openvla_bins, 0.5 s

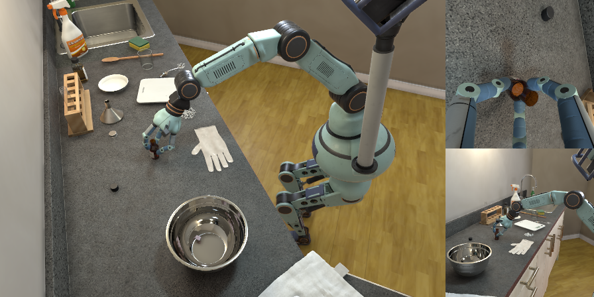R -236 -6 1089, -50 76 42, -77 -61 18, 28, tips 0 -24 146, 18 10 146, -19 10 146. Camera 838, -1 -68 -73

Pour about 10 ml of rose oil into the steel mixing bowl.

152 132 76 118 140 113 25 128 128 128 128 128 128 128 128 128
